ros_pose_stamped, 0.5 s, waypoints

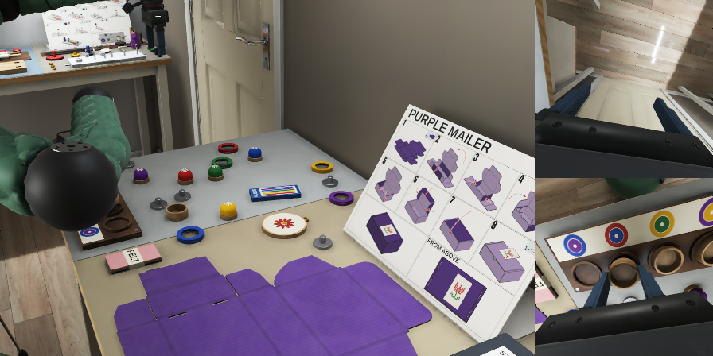R 499 -204 56, 0 0 -100, 0 100 0, 48. L 810 416 232, 0 0 -100, 0 100 0, 110. Base. Camera 321 -1417 647, 39 81 -43, 90 -44 -1
right_pose: {position: {x: 0.4987, y: -0.2035, z: 0.0561}, orientation: {x: 0.001, y: -1.000, z: -0.001, w: 0.000}}
right_gripper: {position: 0.0483}
left_pose: {position: {x: 0.8100, y: 0.4158, z: 0.2325}, orientation: {x: 0.000, y: -1.000, z: 0.000, w: 0.001}}
left_gripper: {position: 0.1100}
base: {forward: 0.0000, left: 0.0000, turn_left: 0.000}

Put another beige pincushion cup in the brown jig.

right_pose: {position: {x: 0.4998, y: -0.2032, z: 0.0444}, orientation: {x: 0.001, y: -1.000, z: -0.001, w: 0.000}}
right_gripper: {position: 0.0388}
left_pose: {position: {x: 0.8102, y: 0.4157, z: 0.2325}, orientation: {x: 0.000, y: -1.000, z: 0.000, w: 0.000}}
base: {forward: 0.0000, left: 0.0000, turn_left: 0.001}
